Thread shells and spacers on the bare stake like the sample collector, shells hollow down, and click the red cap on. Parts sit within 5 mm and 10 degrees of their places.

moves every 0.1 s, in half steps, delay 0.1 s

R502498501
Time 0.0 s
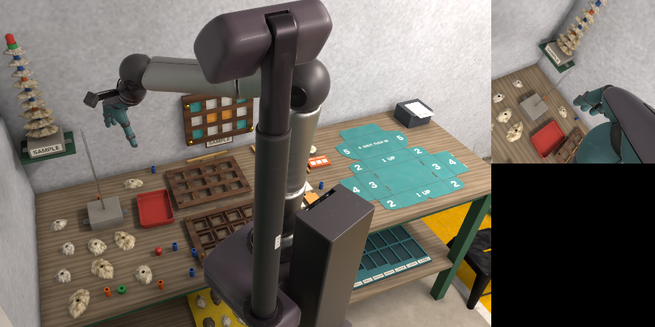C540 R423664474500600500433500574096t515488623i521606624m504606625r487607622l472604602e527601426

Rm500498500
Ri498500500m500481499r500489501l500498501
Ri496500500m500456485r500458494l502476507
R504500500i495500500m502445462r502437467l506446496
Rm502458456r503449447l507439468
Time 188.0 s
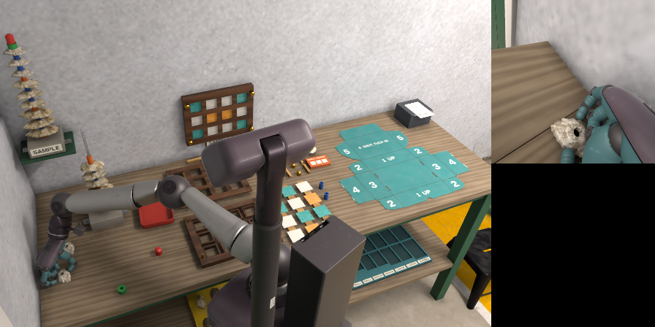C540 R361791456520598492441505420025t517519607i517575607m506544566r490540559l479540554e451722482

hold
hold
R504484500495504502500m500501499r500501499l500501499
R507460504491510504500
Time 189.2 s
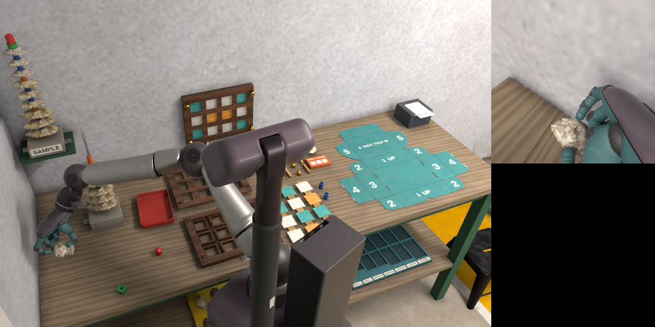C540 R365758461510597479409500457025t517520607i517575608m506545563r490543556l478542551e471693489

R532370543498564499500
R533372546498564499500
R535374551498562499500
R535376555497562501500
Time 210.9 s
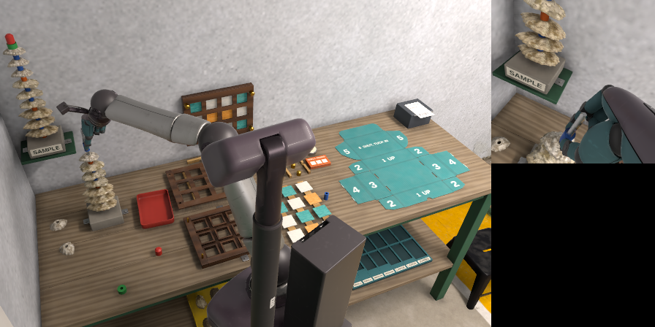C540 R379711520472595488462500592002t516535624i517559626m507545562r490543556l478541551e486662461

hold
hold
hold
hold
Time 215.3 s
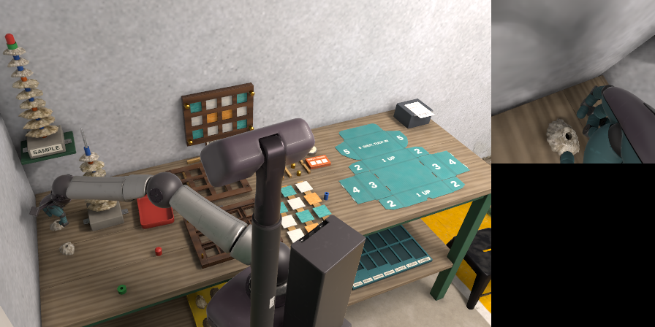C540 R340783509500600500419500558030t516515607i516578608m506543574r490540566l479539560e447710471

hold
R504522500501502503500
R504544500501504503500
R504550500
R503540499t500501500
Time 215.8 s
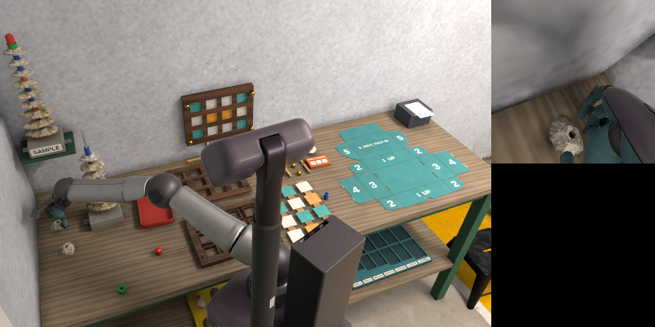C540 R340788509500600500419500559030t516515607i516578608m506543574r490540566l479539560e446712471

R503522499t499503499i500497499m500500499r500500499l500500499e497518505
R503512499t500503499i500497500m500501500r500500499
R503506499t500503499i500496499m500500499
Rt501505499i501495499m500500497r500500497l500500498
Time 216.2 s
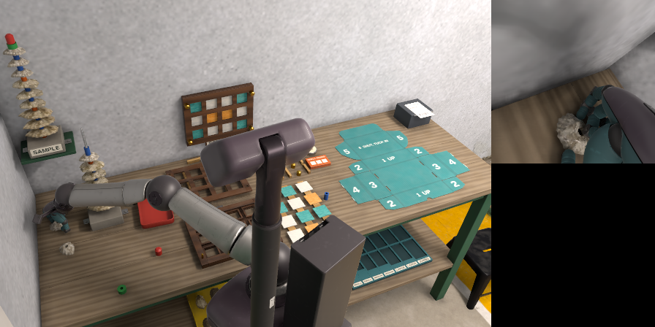C540 R339791509499600500420499559026t516518606i516576607m506544574r490540565l479539559e446713472

R504506500t500503500i500497500l500500497
R504506500t500504500i500496500m500500497
Rm500500498r500501498l501501498
Rt501506499i501495499m500500497r500501498
Ri501494499r500501498l500501498
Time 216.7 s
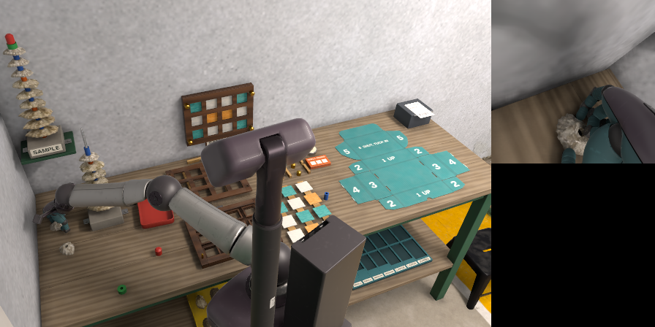C540 R340791509499600500420499560025t516519606i516575607m506544569r490541561l479540556e446714472

hold
Rt501508498i501493498m500500498r500501498l500500498
hold
Rt500509499i501491498m500501498r500501498
hold
R503504499t500510498i501490497m500501498r500501498l500501499
R507488495
R515470487499494497500t501512497i502489496m500500498r500501498l500501498
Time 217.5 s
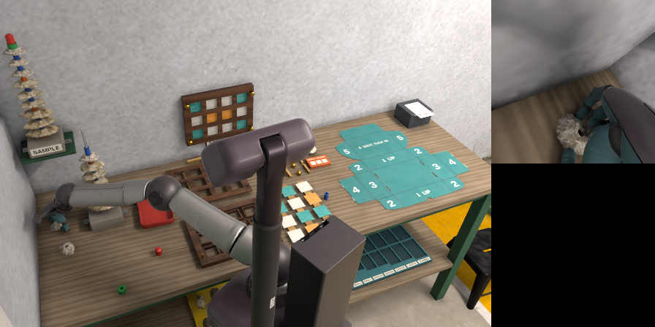C540 R340791509499600500420499560026t516519606i516575607m506545565r490543558l478541553e446714472

R532452467499486497500
R552440445498474499500
R574446423500466500500
R588462410500462500500
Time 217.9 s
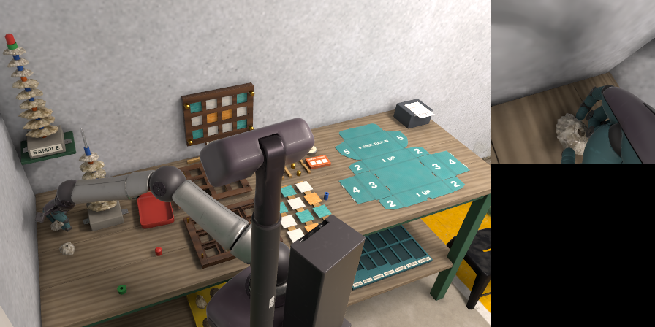C540 R345784502500600500414500551025t516520607i517575607m506545563r490543556l478542551e452700473

R597476403500460500500
R602486403498460499500
R604494402498460499500e573424510
R605500405498460499500e572436513
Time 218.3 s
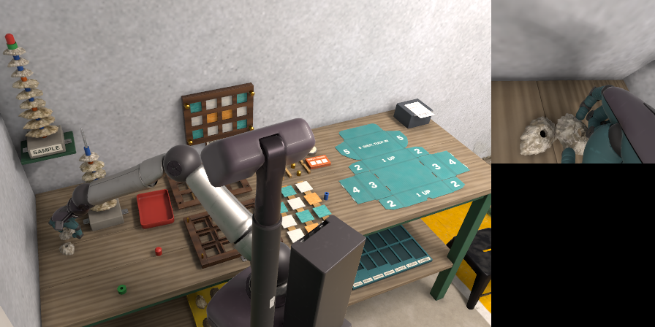C540 R360781488500600500405500532025t516520607i517575607m506545563r490543556l478542551e463684473

R607506406498460499500e569446514
R608512409500460500500e564456514
R605518414500460500500e557466515
R602526421500462500500
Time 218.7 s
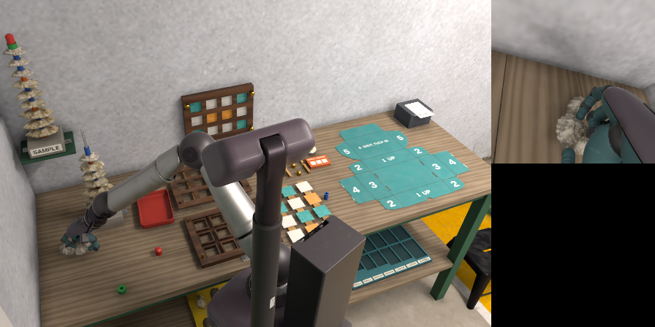C540 R376783474500600500401500511025t516520607i517575607m506545563r490543556l478542551e474676474

R586532435498466499500
R567536451498474499500
R545536469498484499500
R529532483499492502500t501509498i501491498m500500499
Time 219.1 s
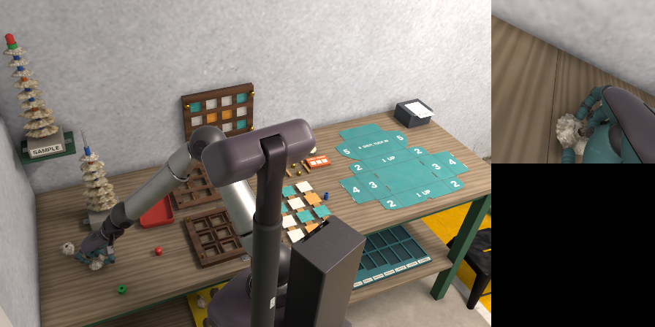C540 R387788465500600500400500496025t516520607i517575607m506545563r490543556l478542551e478674476

R515524492499496502500t500503499i500497499m500500499
Rt500499500i500501500m500500501
Rt499497501i500503500m500500501
hold
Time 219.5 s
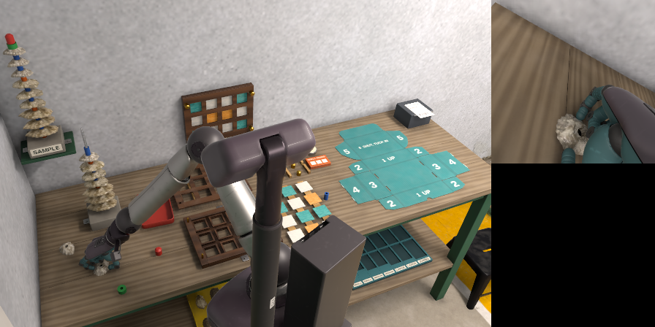C540 R389791464499600500400499494026t516519607i517576607m506545564r490543556l478542551e477675475

hold
R504500500
hold
Rt500498501
R504496500t500497501
R503492499
R503482499
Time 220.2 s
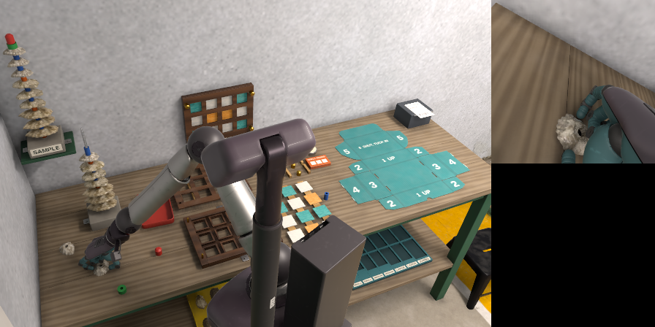C540 R389791464499600500400499494029t515517607i517577607m506545564r490543556l478542551e477675475

R502474501
R502474501t501500499m500499504r500498504l500499503
Rm500500506r500499504
Ri499501500m500500506r500499503l501498506
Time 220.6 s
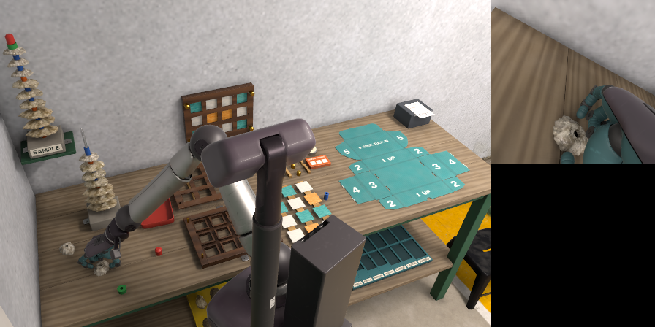C540 R389787464499600500400499494030t516515608i517577607m506544566r490542558l478541553e479674476

Rm500500506r500498504
Rm500499505r500498504l500500503
Rl500500502
Rr500500502l500500502
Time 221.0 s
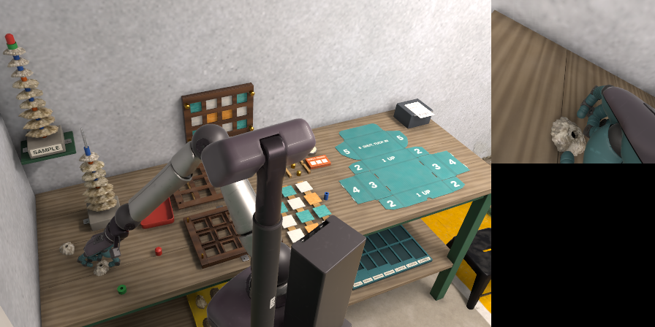C540 R389787464499600500400499494030t516516607i516578607m506543573r490540563l478540558e479674476

Rr500500502
hold
R501498498
hold
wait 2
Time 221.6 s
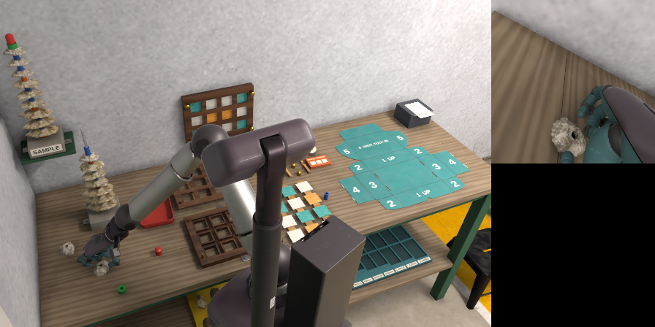C540 R389787464499600500400499494030t516516607i516578607m506543574r490540566l479539559e479674476

R498488499500508500500
R496478500499520497500
R495478497497538496500
R496484498496554498500
R498490499496566500500
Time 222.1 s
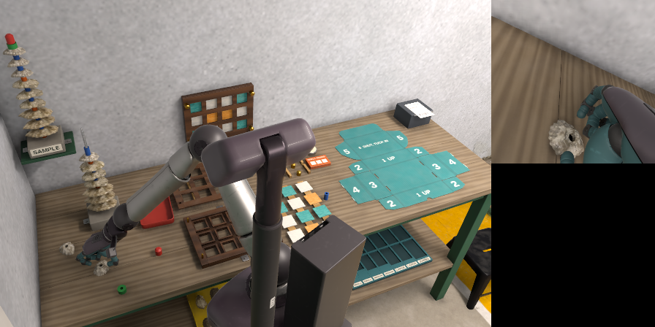C540 R388785464501600499400501505030t516516607i516578607m506543574r490540566l479539559e476669465

R500490500496572503500
R501488503496576503500
R501488503497580505500
R501488503497584505500e467514338
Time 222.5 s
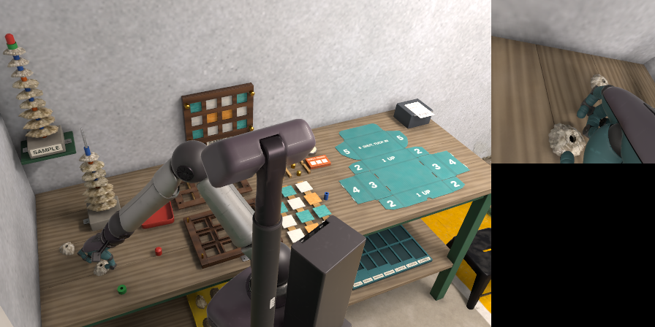C540 R388785463500600496409502542030t516516607i516578607m506543574r490540566l479539559e469665438

R499490502497588505500
R499490502497590505500
R502494501497590505500
R503494499499590506500
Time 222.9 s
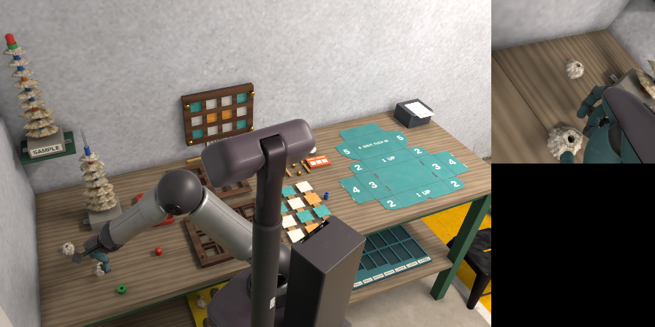C540 R387783464495600495437501578030t516516607i516578607m506543574r490540566l479539559e465669418

R504494497499588506500
R504496497499588506500
R504496497500588504500
R504496497500590504500
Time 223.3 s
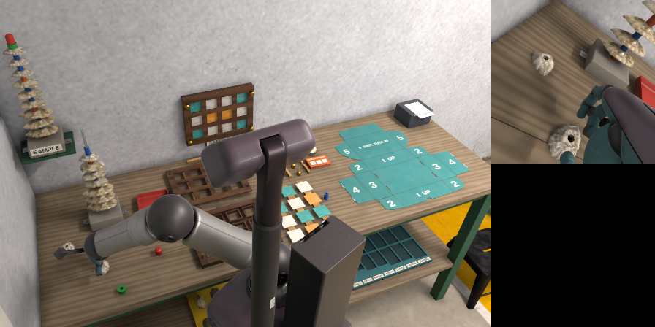C540 R387783464490599497479501598030t516516607i516578607m506543574r490540566l479539559e461675407

R504496497502590505500
R504496497502588505500
R504496497502588505500
R503496499502588505500
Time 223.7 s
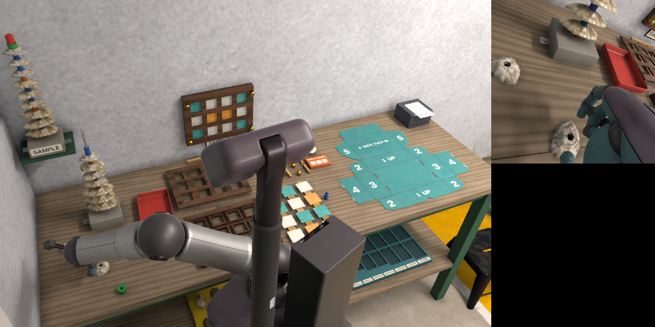C540 R387782464487599504526500596030t516516607i516578607m506543574r490540566l479539559e455683403

R504498500502588505500
R505498498503588504500
R505498498504588504500
R505498498504588504500
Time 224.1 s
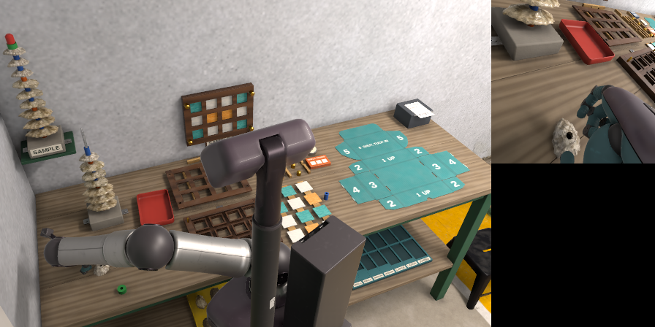C540 R387782464488599511567500574030t516516607i516578607m506543574r490540566l479539559e448692405

R504500497505588503500
R505502498504584502500
R506506501504570502500
R510506503502552501500
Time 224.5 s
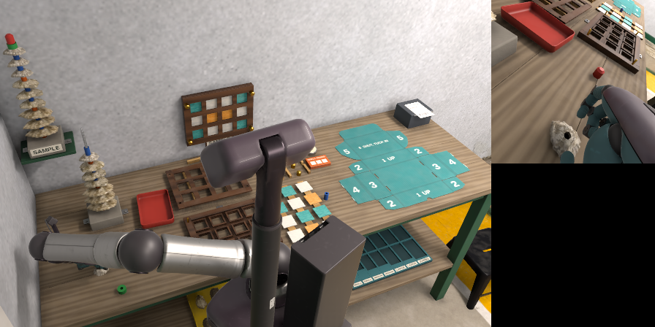C540 R388782464493598519593500536030t516516607i516578607m506543574r490540566l479539559e442701411

R508506502502530501500
R506502501
hold
hold
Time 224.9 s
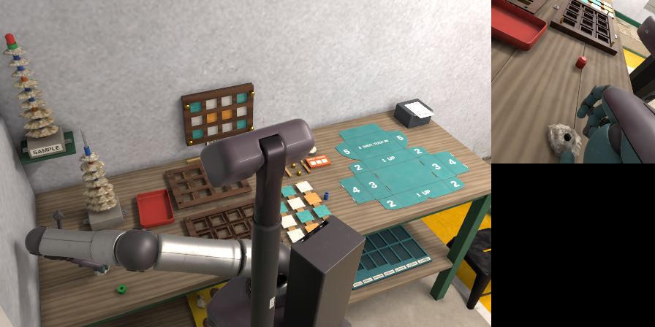C540 R389783464496598521598500519030t516516607i516578607m506543574r490540566l479539559e440703414

hold
R503522504499494506500
R502542505497488510500
R502550505496488512500
R503540504
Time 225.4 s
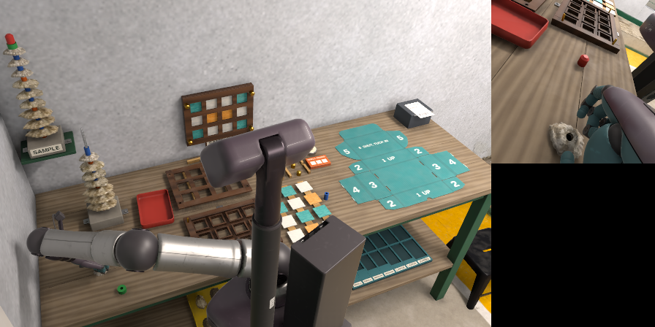C540 R389787465493598520598503522030t516516607i516578607m506543574r490540566l479539559e441703413

R504524502t500503500i501497500m500500499r500501500
R502512501t500503499i500497500m500501500
R502506501t500503499i501497499
R500506500t500506499i500494499m500500498r500500497l500500497
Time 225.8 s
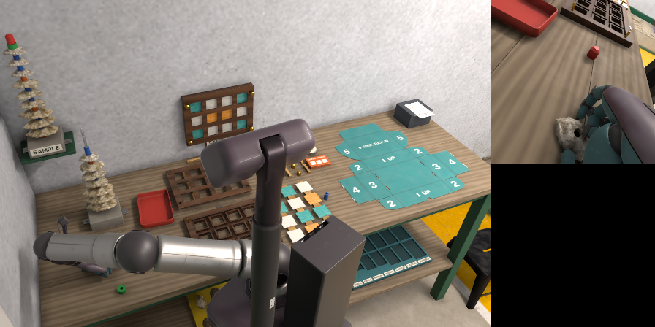C540 R389791465490598519597505524027t516518607i516576607m506544572r490540566l479539559e440703413

R502508501t500509498i501491498m500500497l501500497
Rt500511498i501491498m500500497
Rt500512497i501490498m500500497r500500497l501501498
Rm500500497l500500498
